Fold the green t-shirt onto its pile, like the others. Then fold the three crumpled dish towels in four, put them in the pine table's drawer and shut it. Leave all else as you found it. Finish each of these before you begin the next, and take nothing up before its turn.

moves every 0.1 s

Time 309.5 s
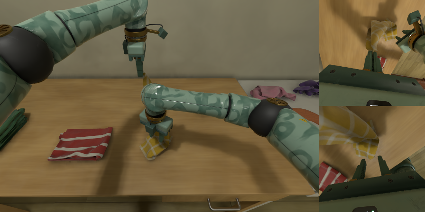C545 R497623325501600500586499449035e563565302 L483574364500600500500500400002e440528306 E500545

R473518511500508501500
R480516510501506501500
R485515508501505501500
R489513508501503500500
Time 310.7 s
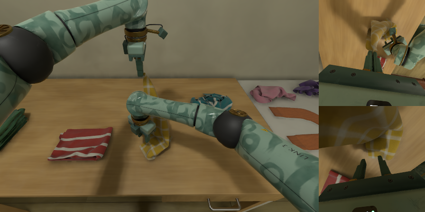C545 R482637333500600500577500436035e545571299 L483574364500600500500500400002e440528306 E500545

R497520498500507500500
R497523497501508501500
R498520497501507501500
R499517497501505500500
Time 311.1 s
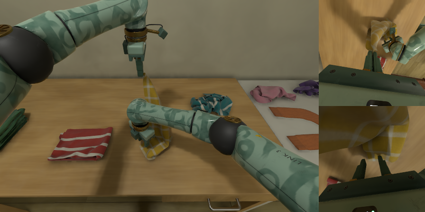C545 R481645333499600500570501428035e542575296 L483574364500600500500500400002e440528306 E500545

R499514498
R500512499500501500500
R500510499
R500508499
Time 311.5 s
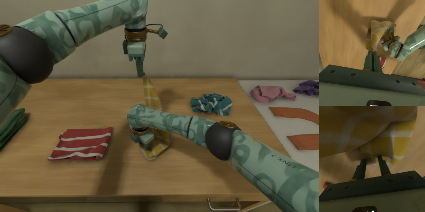C545 R481651332500600500568500427035e540577294 L483574364500600500500500400002e440528306 E500545

R500505500
R500503500
hold
hold
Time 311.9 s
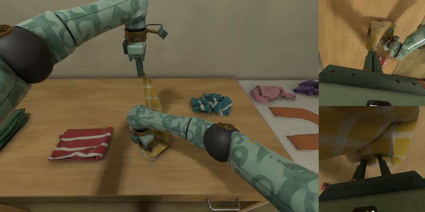C545 R481652332500600500568500427035e539577294 L483574364500600500500500400002e440528306 E500545

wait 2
R500502500501500500495
hold
R500502500501500501495
R501502500500500501497
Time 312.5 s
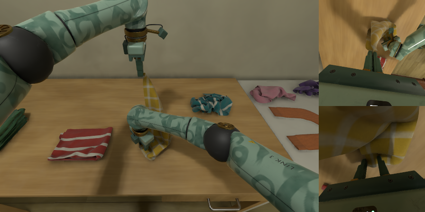C545 R481652332500600500568501427030e539578294 L483574364500600500500500400002e440528306 E500545

hold
hold
R500502500501501500495
hold
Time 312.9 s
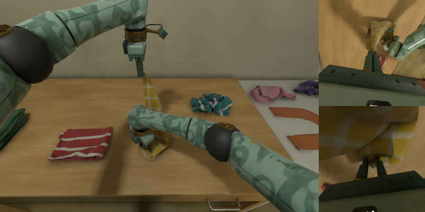C545 R481652332499600500568501427023e540578294 L483574364500600500500500400002e440528306 E500545

R500502500500500500497
R500502500500500500490
hold
R501502500501500500509
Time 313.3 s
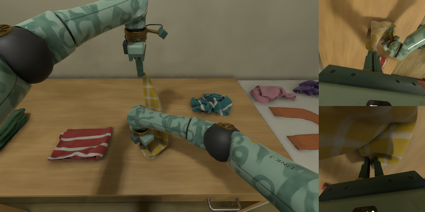C545 R481652332500600500568500427013e539578294 L483574364500600500500500400002e440528306 E500545

hold
R501502500500500500497
hold
hold
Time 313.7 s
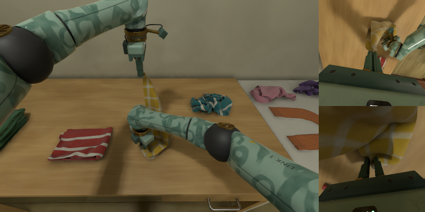C545 R481652332500600500568501427015e539578294 L483574364500600500500500400002e440528306 E500545

R501502500500500500494
hold
hold
R500502500501500500495
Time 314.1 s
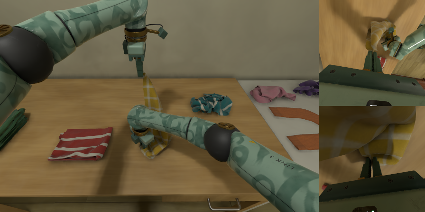C545 R481652332499600500568500427007e539578294 L483574364500600500500500400002e440528306 E500545

hold
hold
hold
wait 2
R502493500500498500500
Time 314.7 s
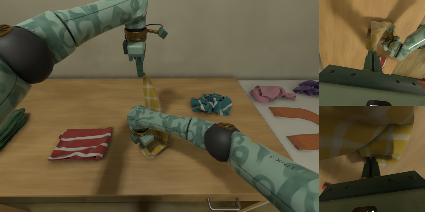C545 R481652332500600501568501427003e539578294 L483574364500600500500500400002e440528306 E500545

R504483500499495500500
R504477501499494500500
R504476501500494500500
R504476501500494500500
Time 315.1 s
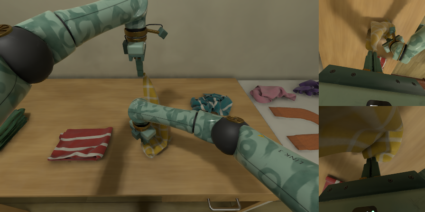C545 R483642333499600501574501433003e544575297 L483574364500600500500500400002e440528306 E500545

R504478500499494499500
R502486500499496499500
hold
hold
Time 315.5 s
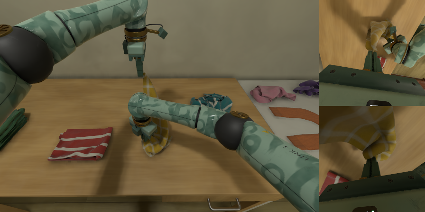C545 R483638333500600500577500437003e546572298 L483574364500600500500500400002e440528306 E500545

hold
hold
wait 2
R510488496500492500500 L496495499
R521477493500485500500 L492491498
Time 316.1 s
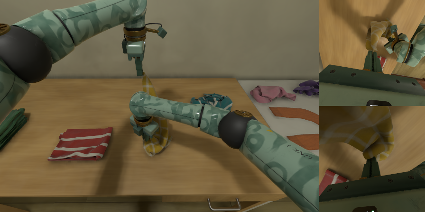C545 R486635332500600500582500443003e549572299 L482573364500600500500500400002e440527306 E500545

R526472493500482500500 L490489498
R525473493499481500500 L490490498
R524473495499481500500 L489490498
R525474495500482499500 L489491497
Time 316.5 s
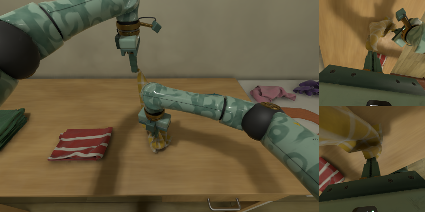C545 R497623329499600501594501467003e563567301 L478569363500600500500500400002e435525305 E500545

R526474496500482499500 L490491497
R525474497499481500500 L490492497
R525474498499481500500 L490493498
R525475498500481499500 L490494498
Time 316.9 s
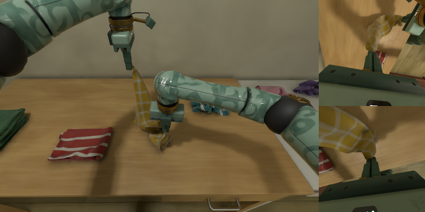C545 R507613328499600501600501493003e574562302 L473566362500600500500500400002e431524305 E500545

R525475500500481499500 L490494497
R526475501499481499500 L489494496
R526475502499481499500 L489495496
R526475503500481500500 L489495497
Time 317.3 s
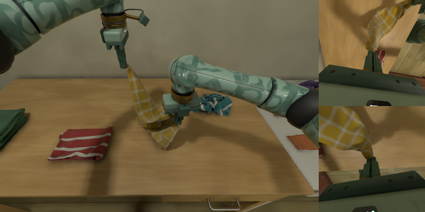C545 R518602329500600500598500521003e583556301 L469564361500600500500500400002e427522304 E500545

R526476504500481500500e520492495 L489495497
R527476505500481499500e519493494 L489495496
R526477506500480499500 L489495496
R525477506500481500500 L489495496
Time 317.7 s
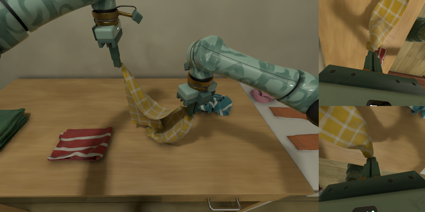C545 R529592331499600501588500548003e591552298 L464562360500600500500500400002e422521303 E500545

R524478507499481500500 L490497496
R524478508499481499500 L491497496
R523479508500482499500 L492498496
R521479508501483500500 L494498496
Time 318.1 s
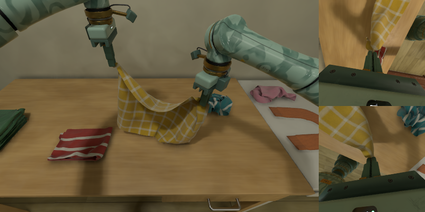C545 R539583335500600500571500570002e597548296 L460561359500600500500500400002e418521301 E500545

R520480508500482500500 L495498497
R519481509500482499500 L496498497
R518482511500483499500 L495499497
R518482512500483500500 L495499497
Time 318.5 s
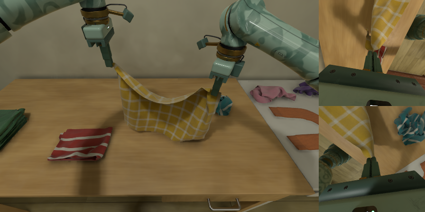C545 R547575339500600500551500586002e599544295 L458561358500600500500500400002e416521301 E500545

R517482513500484500500e503485499 L496499497
R517482514501484500500e502483499 L497499498
R516482515501484500500e500484500 L497499498
R515483516501484500500e498486501 L497499497
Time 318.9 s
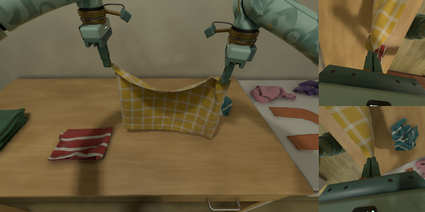C545 R554568346499600500529501596002e600538295 L457560357500600500500500400002e414520300 E500545

R514485517501484499500e495488502 L497499497
R513484517500484499500e493487502 L498498498
R513484518500484500500e491488503 L499499498
R512486518501485500500e491488503 L499500498
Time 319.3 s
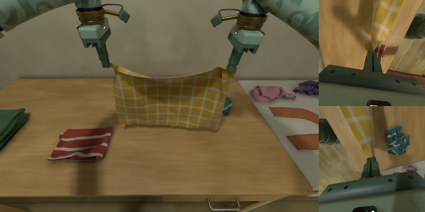C545 R560562353499600499506501600002e597533296 L456560356500600500500500400002e413521300 E500545

R507491512501491500500
hold
hold
R501500499
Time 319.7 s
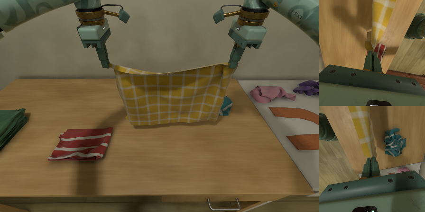C545 R561561356500600500501500600002e595531297 L456561356500600500500500400002e413521300 E500545

hold
hold
hold
hold
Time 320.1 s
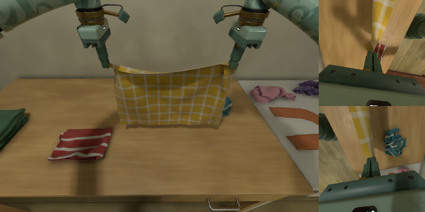C545 R561561356500600500501500600002e595531297 L456561356500600500500500400002e413521300 E500545

hold
hold
hold
hold
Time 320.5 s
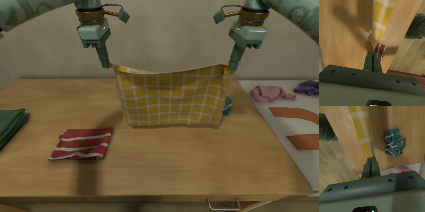C545 R561561356500600500501500600002e595531297 L456561356500600500500500400002e413521300 E500545

hold
hold
hold
hold
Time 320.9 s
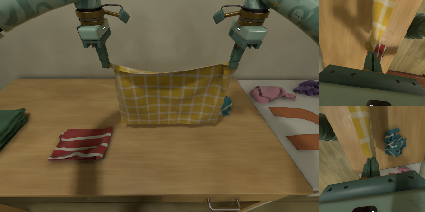C545 R561561356500600500501500600002e595531297 L456561356500600500500500400002e413521300 E500545

hold
hold
hold
hold
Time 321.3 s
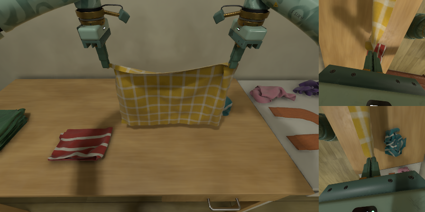C545 R561561356500600500501500600002e595531297 L456561356500600500500500400002e413521300 E500545

hold
hold
hold
hold
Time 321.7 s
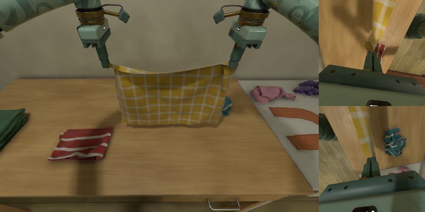C545 R561561356500600500501500600002e595531297 L456561356500600500500500400002e413521300 E500545

hold
hold
hold
hold
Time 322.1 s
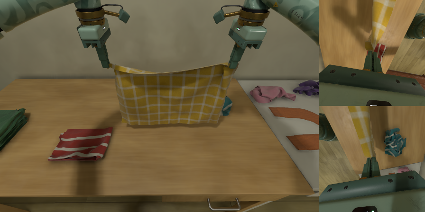C545 R561561356500600500501500600002e595531297 L456561356500600500500500400002e413521300 E500545

hold
hold
hold
hold
hold
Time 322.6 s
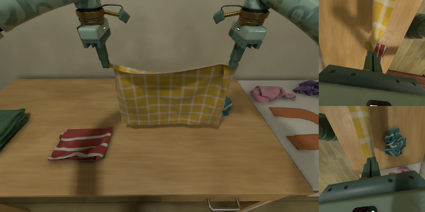C545 R561561356500600500501500600002e595531297 L456561356500600500500500400002e413521300 E500545

R502499502503500500500 L497499502503500500500
R505499505505500499500 L493499505505500500500
R506500506506500499500 L492500506506500500500
R505500506506499500500 L492501506505500500500
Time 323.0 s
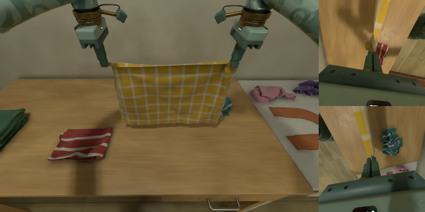C545 R563561358500600505501495600002e597533296 L454561358500600506500506400002e410522299 E500545

R504500506506500500500 L494501505505500500500
R504501506505500500500 L495501505505500500500
R503501505505500500500 L495501505505500500500
R502501504504500500500 L496501505504500500500
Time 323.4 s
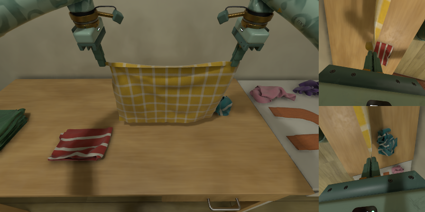C545 R564561360500599513501487599002e598535296 L452561361500599513499513401002e407523298 E500545

R502502504504500500500 L497501504504500500500
R502503504504500500500 L498502503504500500500
R501506503504500500500 L499506503504500500500
R500509503503500500500 L499510503503500500500
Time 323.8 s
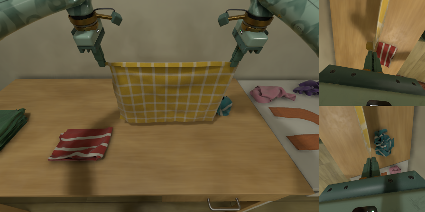C545 R565563362500598518501482598002e599538295 L451563363500598518499518402002e405525298 E500545

R500513503502500500500 L500513503502500500500
R501516501502500500500 L500516501502500500500
R501516494 L500517494
R500516485 L500516485
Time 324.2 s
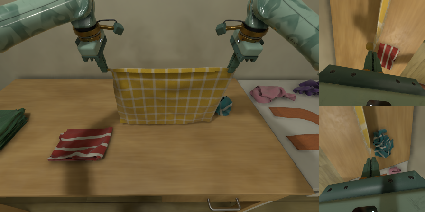C545 R565569362500598521501479598002e601543294 L451570362501598521499521402002e403529297 E500545

R500516475 L499515475
R500516468 L499516468
R500517463 L500517464
R500518462e521512481 L500519463
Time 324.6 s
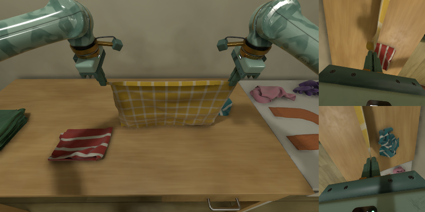C545 R565577350500598522501478598002e610548287 L451577351501598522499522402002e395532293 E500545

R501520463 L500521463
R500523464498500500500 L500523464498500500500
R500525464496500500500 L500525463496500500500
R500526463495500500500 L500526462496500500500
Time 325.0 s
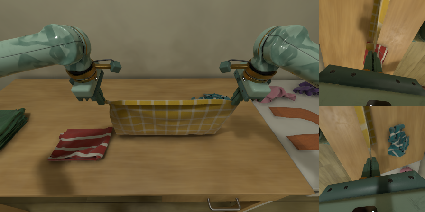C545 R565586335500598520501480598002e618552279 L451586335501598520499520402002e388536288 E500545

R500526463495500500500 L500526463496500500500
R500525464496500500500 L500525465495500501500
R500524467496499500500 L500524468495500500500
R500523469495500500500 L500523469495500500500
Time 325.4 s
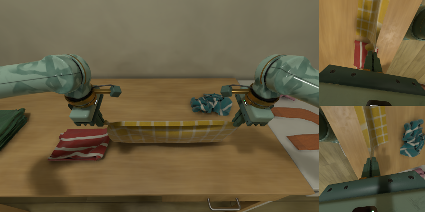C545 R565597320500599514500486599002e623556271 L451597321500599514499514401002e383540284 E500545

R500522471495500500500 L500522471495500500500
R500521472495500500500 L500521472495500500500
R501520472495500500500 L500520473495500500500
R501519473495500499500 L500519474495500500500
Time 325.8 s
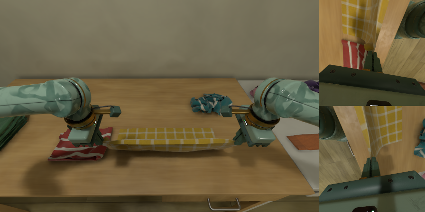C545 R565606308500600507501493600002e626558266 L451606309501600507499507400002e382545282 E500545

R500519475494500500500 L500519475495500500500
R500517478494500500500 L500517477495500500500
R500510486 L500510486
L500503495498500500500
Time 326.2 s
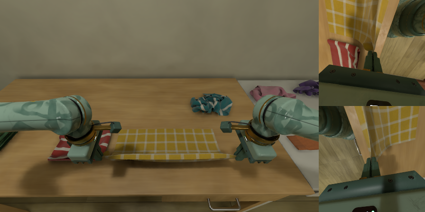C545 R565613299500600500501500600002e627560262 L451613300501600501499501400002e381548281 E500545

hold
hold
R500500500
hold
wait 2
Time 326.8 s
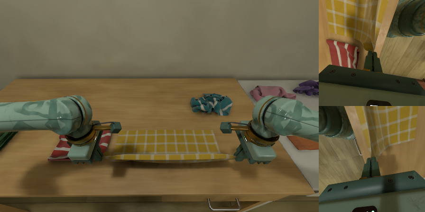C545 R564613299500600500501500600002e627560262 L451613300501600500499500400002e381548281 E500545

R500504510496500500500 L499504510497500501500
R500508521493500500500 L499508521493500501500
R500511527492500500500 L500511528492500500500
R501512528492499500500 L500513528492500499500
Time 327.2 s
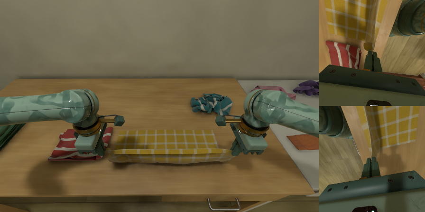C545 R565616306500600492501508600002e623562268 L451616307500600492499492400002e384549284 E500545

R500513527493499500500 L500514527493500500500
R500515528494500500500 L499515527493500500500
R500518530493500499500 L499517530493499500500
R501521531493500499500e474515521 L500520532493499500500
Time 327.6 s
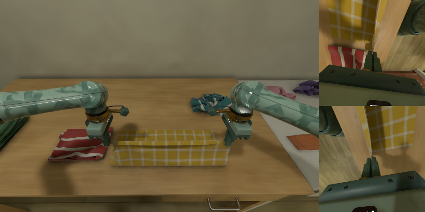C545 R565623319500598480500520598002e615566277 L451623319500598480500480402002e392553290 E500545

R500523532493500500500 L500523533493500500500
R500525532494500500500 L499524533494500500500
R501524531495500499500 L499524531496500500500
R501522528497500499500 L499523528497500500500
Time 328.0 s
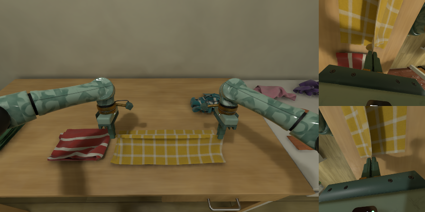C545 R565633332499595470500530595002e601572287 L451633333500595470500470405002e405560296 E500545

R500520524 L499520524
R500518521 L500518521
R501516519 L500516519502500501500
R501515518 L499515518
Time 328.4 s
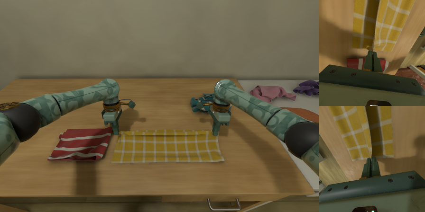C545 R565641342500595468500532595003e588574292 L451641343501595468500468405002e417565300 E500545

R501514517503500499500 L499514517503500501500
R501513515 L499514515
R501512512504500500500 L499512513504501501500
R501510510505500500500 L499510510504501500500
